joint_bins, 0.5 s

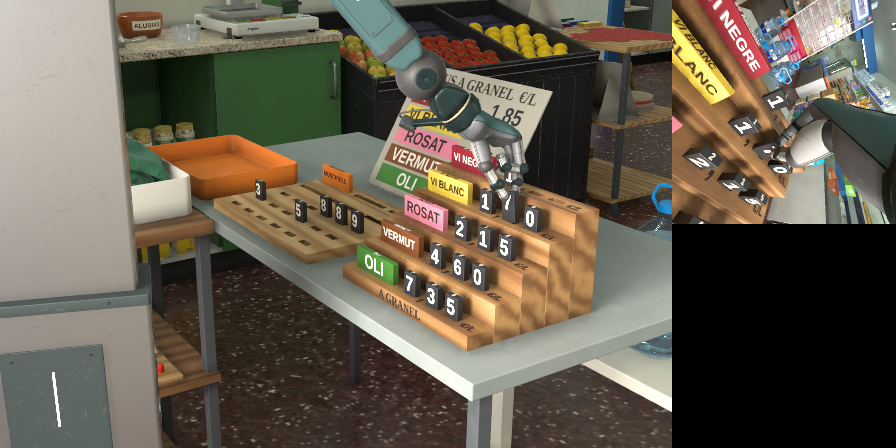R joints 94 54 86 -6 -29, 11 -696 964, -30 -20 -93, 32 -94 10, 0, tips 15 36 125, 16 59 126, 7 44 64. Torso joints 746. Base. Camera -1323 -152 1398, 93 -18 -33, -20 -98 -1

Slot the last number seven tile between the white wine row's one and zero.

129 133 125 126 126 0 128 128 128 128 128 128 128 128 128 128 128 128 128
